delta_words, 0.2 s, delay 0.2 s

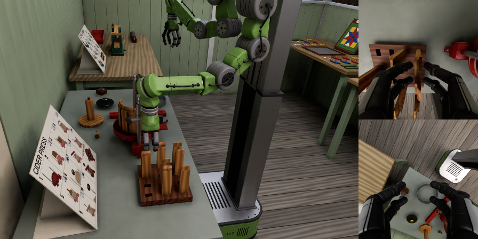R -27 433 1785, 0 100 0, 69 0 -72, 50, tips 18 -33 147, 18 33 147, -18 33 146, -18 -32 146. L -81 626 908, 0 100 0, -20 0 98, 22, tips 18 19 147, 18 -19 147, -18 -19 147, -18 19 146. Base. Camera 765, 3 48 88, 100 -6 0

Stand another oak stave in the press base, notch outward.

R right 0 open 1t500500500i500500500m500500500r500500500 L down 6 tipaway 0 close 1i500500500m500500500r500499500 B500500500
